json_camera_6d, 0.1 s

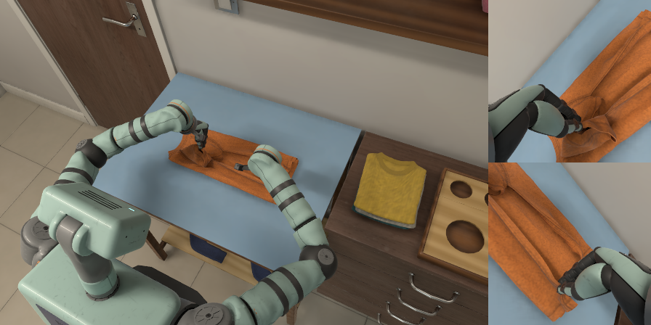R 81 63 1235, -2 73 68, 42 -61 67, 0, tips 13 32 105, 18 41 105, 3 42 105. L -138 -58 1287, -1 73 68, -43 62 -66, 0, tips 14 -32 105, 18 -42 105, 3 -38 106. Base. Camera 1125, -10 -55 -83
{"right": {"position": [0.081, 0.063, 1.235], "rotation": [-0.905, -0.301, 0.299, 0.424, -0.613, 0.666], "gripper": 0.000, "thumb": [0.013, 0.032, 0.105], "index": [0.018, 0.041, 0.105], "middle": [0.003, 0.042, 0.105]}, "left": {"position": [-0.138, -0.058, 1.287], "rotation": [0.905, 0.296, -0.306, -0.425, 0.616, -0.663], "gripper": 0.000, "thumb": [0.014, -0.032, 0.105], "index": [0.018, -0.042, 0.105], "middle": [0.003, -0.038, 0.106]}, "base": [0.000, 0.000, 0.000]}

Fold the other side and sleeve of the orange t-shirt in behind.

{"right": {"position": [0.078, 0.068, 1.227], "rotation": [-0.905, -0.301, 0.300, 0.425, -0.635, 0.645], "gripper": 0.000, "thumb": [0.018, 0.070, 0.082], "index": [0.015, 0.017, 0.090], "middle": [0.004, 0.030, 0.097]}, "left": {"position": [-0.147, -0.048, 1.272], "rotation": [0.905, 0.298, -0.302, -0.425, 0.643, -0.637], "gripper": 0.000, "thumb": [0.018, -0.070, 0.083], "index": [0.015, -0.016, 0.090], "middle": [0.005, -0.025, 0.097]}, "base": [0.000, 0.000, 0.000]}
